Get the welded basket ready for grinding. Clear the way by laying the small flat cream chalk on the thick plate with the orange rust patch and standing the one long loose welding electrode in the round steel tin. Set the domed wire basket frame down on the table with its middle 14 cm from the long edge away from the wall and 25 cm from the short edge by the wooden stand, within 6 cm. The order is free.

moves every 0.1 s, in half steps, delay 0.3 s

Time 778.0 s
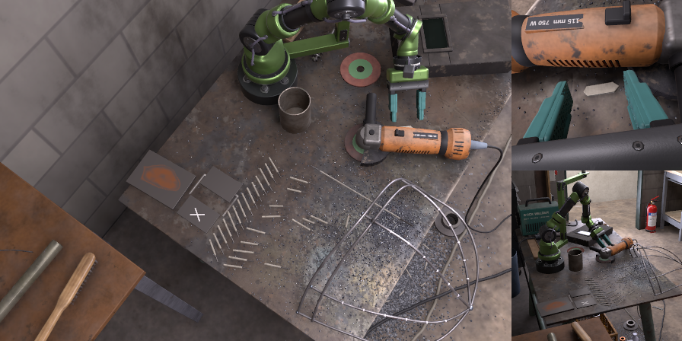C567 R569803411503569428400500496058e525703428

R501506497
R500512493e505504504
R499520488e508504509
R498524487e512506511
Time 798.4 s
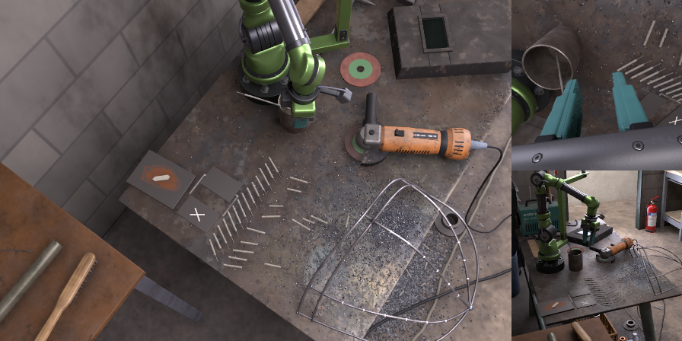C567 R500769396493599509501509400036e477682457

R559494413486522473500
R560492415487522475500
R563492415487522475500
R563492415488522472500
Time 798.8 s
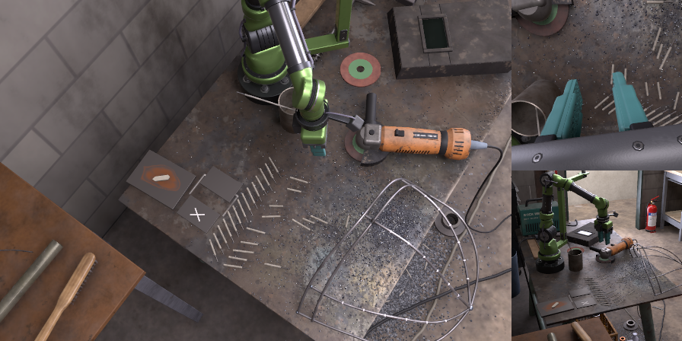C567 R512767376514599499486501401036e481682445

R562492418488520472500
R563494420486520473500
R566496420486522473500
R567498422486522473500
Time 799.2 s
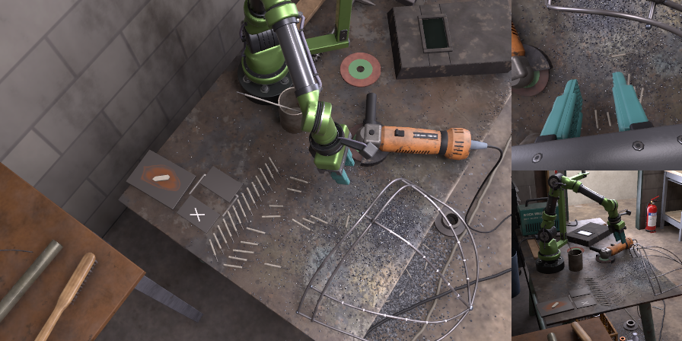C567 R526766358532594487469498405036e485684434

R569500423486522473500
R567500424488522472500
R558498433488520476500
R549498444491516480500
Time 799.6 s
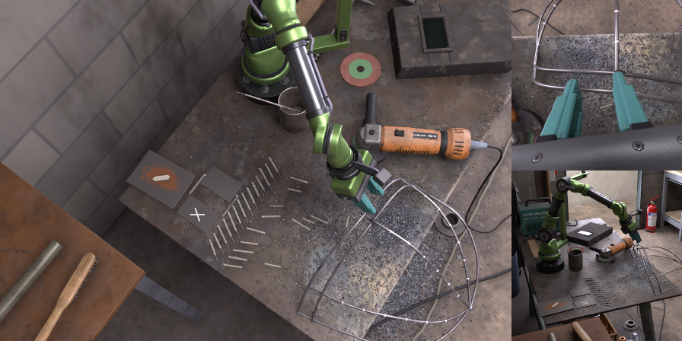C567 R540765340546585473454496411036e488688424

R539498461493512486500
R523500474495508489500
R511500488497504495500
hold
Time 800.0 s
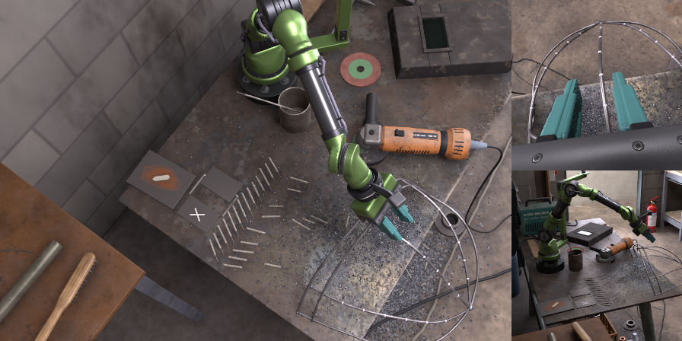C567 R552765325555573460441499419036e492694415

hold
hold
R504510499
R505520497
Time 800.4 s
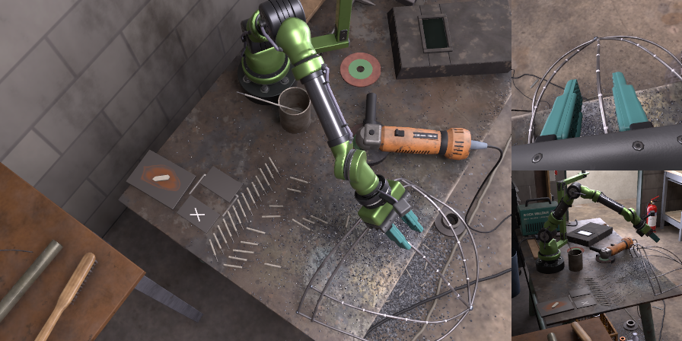C567 R555764322556570455438500421036e493695413

R507534493
R510544490
R512542489
R512532489
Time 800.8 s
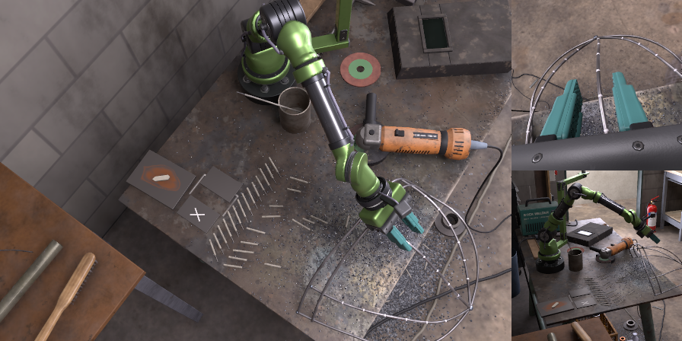C567 R556767321556570455438500421036e494696412

R509522492
R507514495
hold
hold
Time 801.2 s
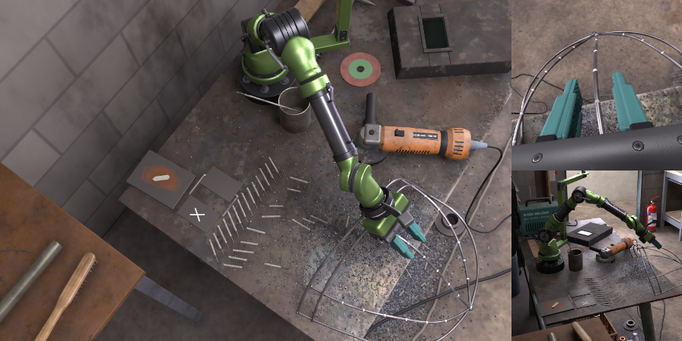C567 R559776319556570456438500421036e495700407

R500500500500500500464
hold
hold
hold
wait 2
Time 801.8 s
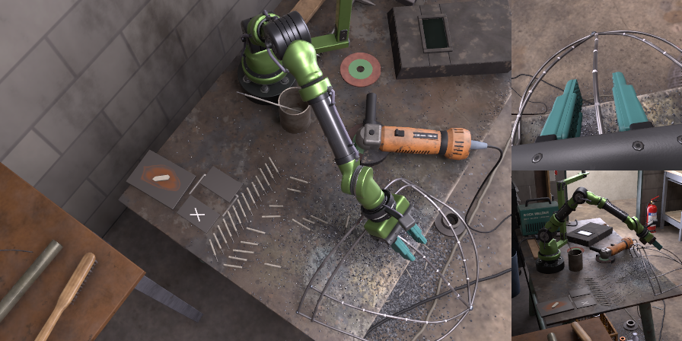C567 R559777318556570455438500421036e495701406

hold
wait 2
R498494497
R495486493
R492474488
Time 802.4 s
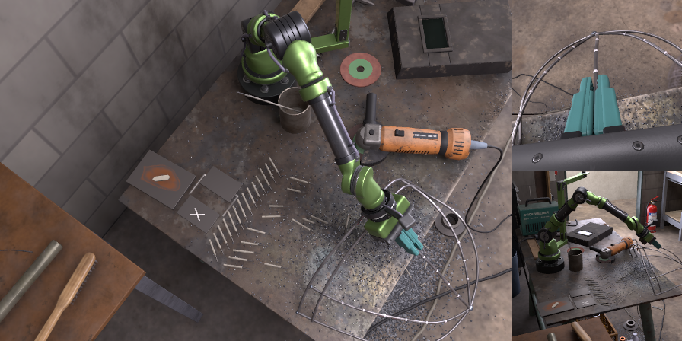C567 R559777319556570456438500421005e495701406

R491462487
R488454486
R487452485
R488454489
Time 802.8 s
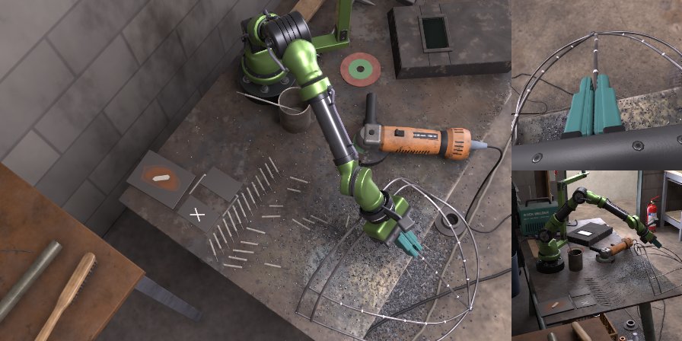C567 R558774317556570456438500421005e496701406

R482458495
R477462506497502499500
R474468511497504499500
R477478513
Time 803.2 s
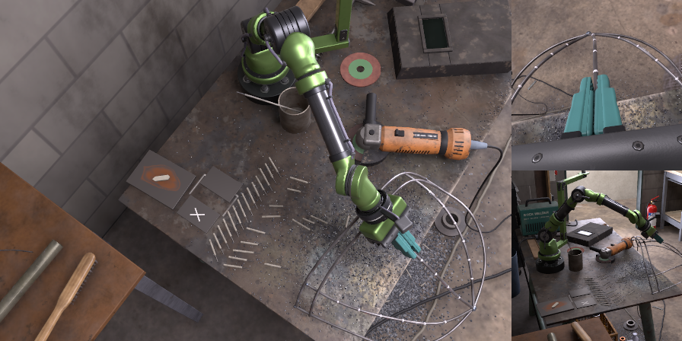C567 R555765314556570456438500421005e495700408

R482486510500502500500
R490494507
hold
hold
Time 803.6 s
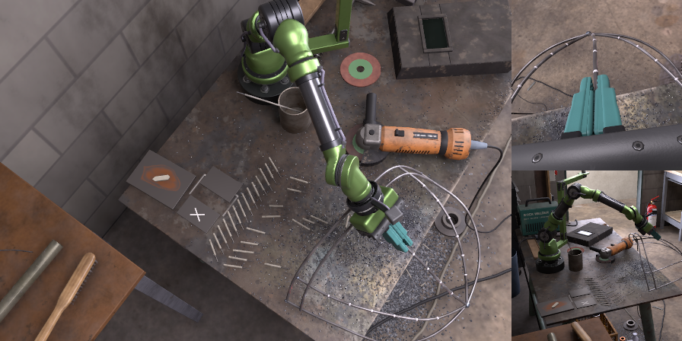C567 R550760316556569454437499423005e493696412

R500496500
R498496501
R492496506
R482496513500502500500
R469496522500504500500
R458496531500506500500
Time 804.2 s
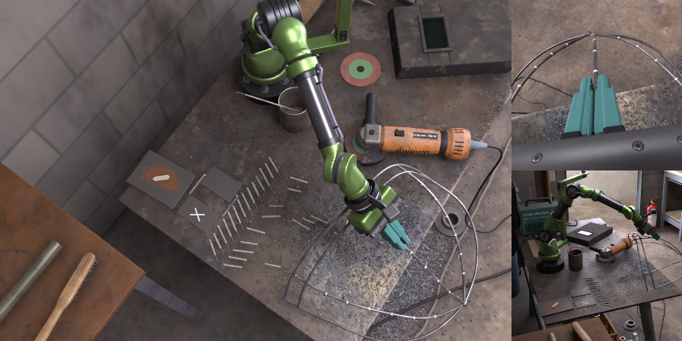C567 R549759317555569454436500423005e492695413

R449498538500508500500
R446500542500508500500
R453510537
R466522528501504502500
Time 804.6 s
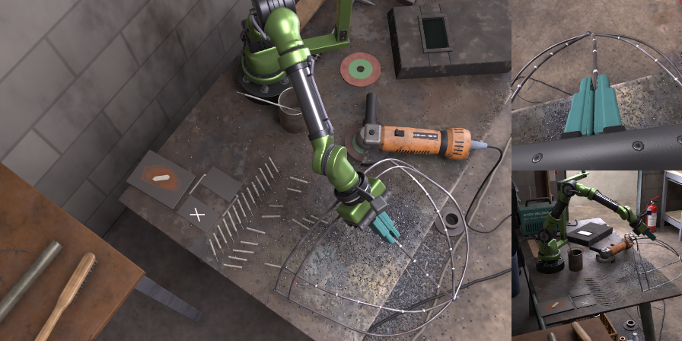C567 R543759322554569452434500425005e489691418

R483534521
R498538518
R506540515502500499500
R510538515
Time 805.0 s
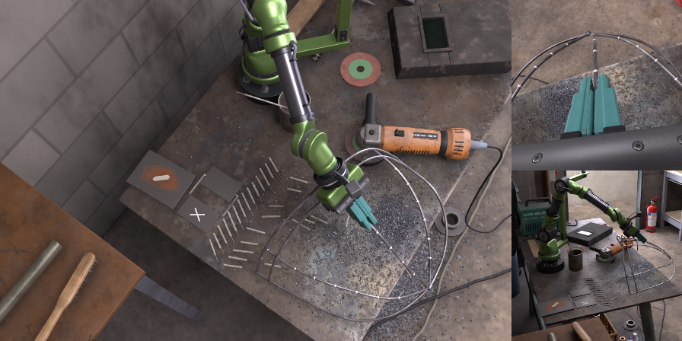C567 R533762329552569450431500428005e484687425

R512534514
R511528512
R508520512
R506512508
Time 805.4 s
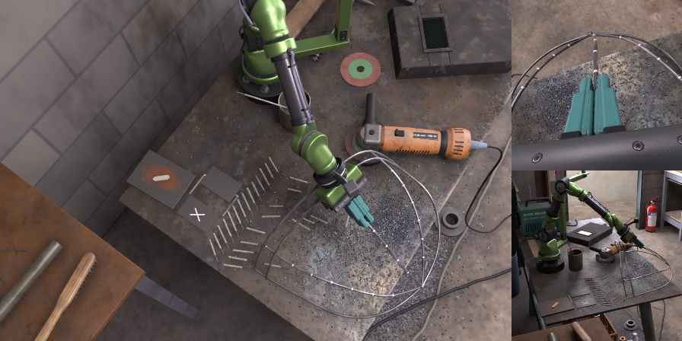C567 R534771333551569449430500429006e484688423

R503508505502498499500
R502504503
hold
R499500503
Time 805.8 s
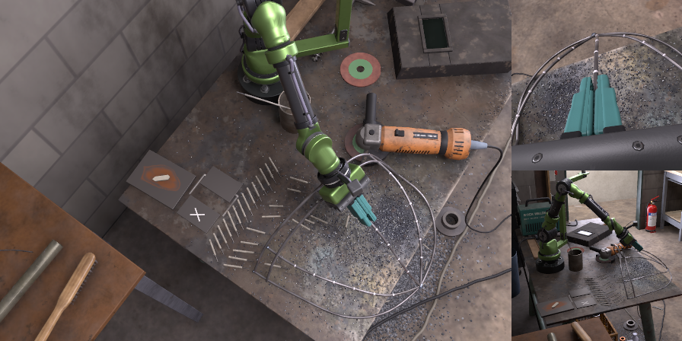C567 R536776335551569449430500429005e483689421

hold
R498500501501500502500
hold
hold
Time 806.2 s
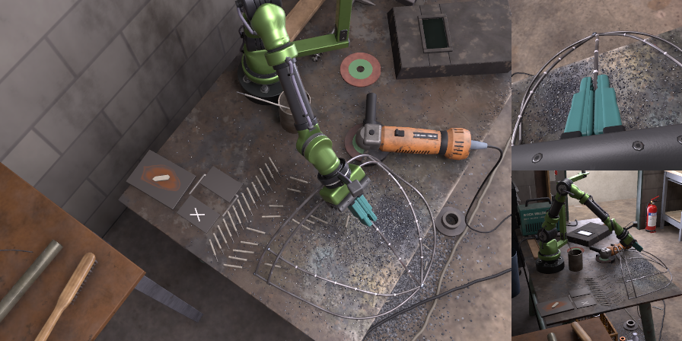C567 R536777335552569450430500428005e483689421

hold
hold
R500502500500500500540
hold
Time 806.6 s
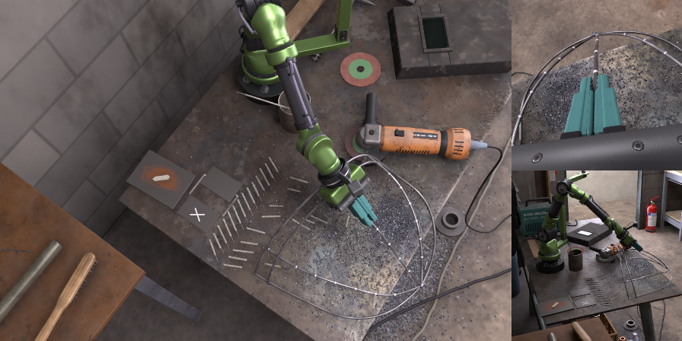C567 R536777335552569450430500428005e483689421

hold
hold
hold
hold
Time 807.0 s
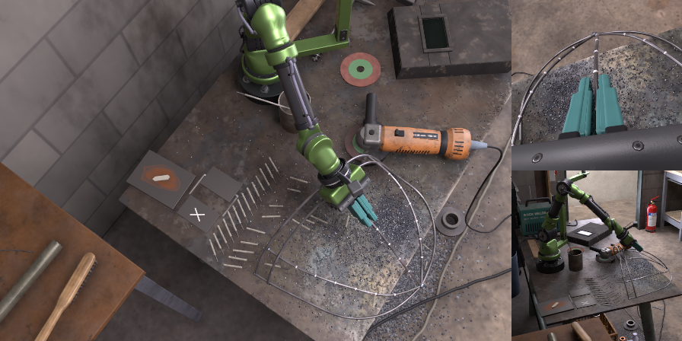C567 R536777335552569450430500428015e483689421

R498498504
R495490506
R491478508
R487464514
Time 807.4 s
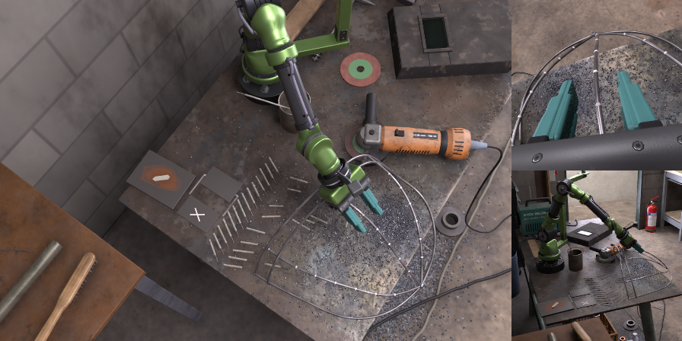C567 R536777335552569450430500428045e483689420

R483448517
R478434520
R479432522
R481436518
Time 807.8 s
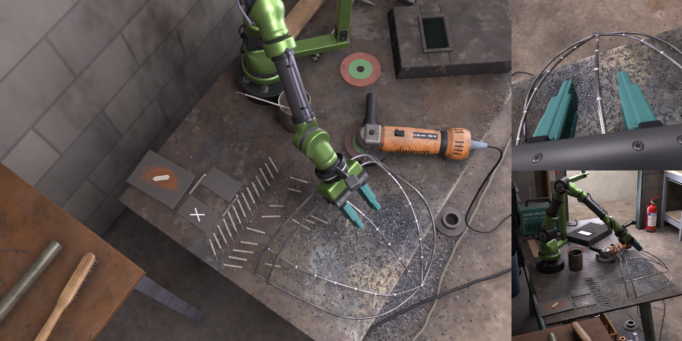C567 R535772337552569450430500428045e483687425

R486448512
R491464508
R495480506
hold
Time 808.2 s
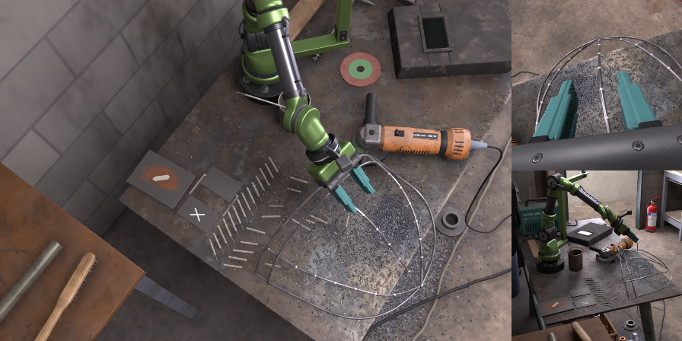C567 R530758341552569450430500428045e481683437

hold
hold
hold
hold
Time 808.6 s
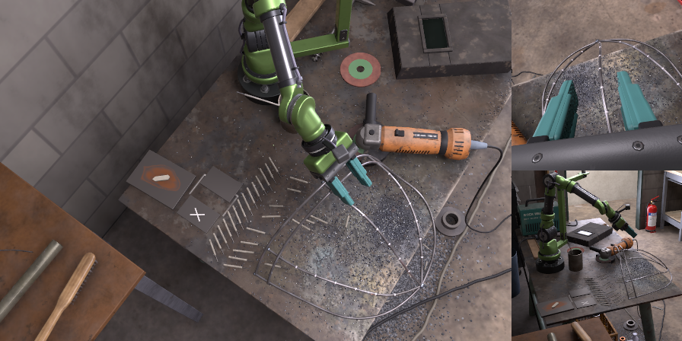C567 R529753343552569450430500428045e481683441

hold
hold
hold
hold
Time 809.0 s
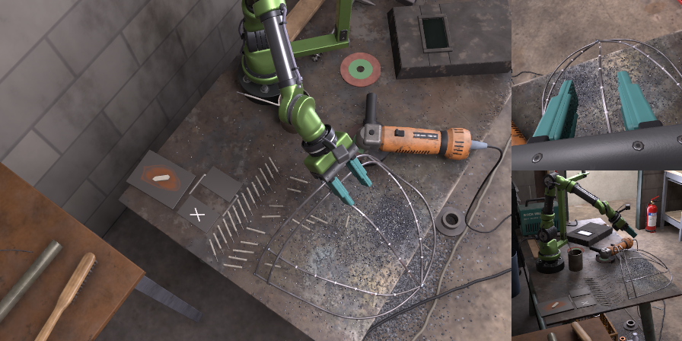C567 R529753343552569450430500428045e481683441

hold
hold
hold
hold
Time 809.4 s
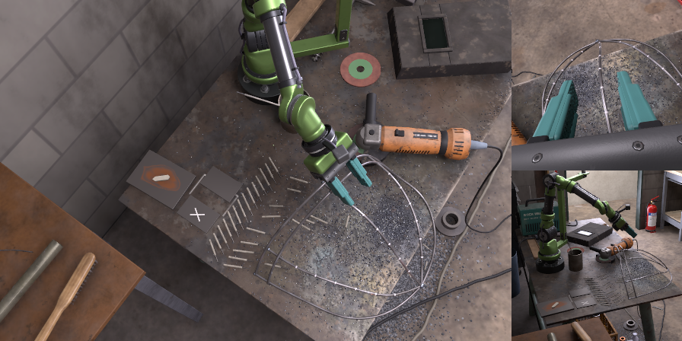C567 R529753343552569450430500428045e481683441

done
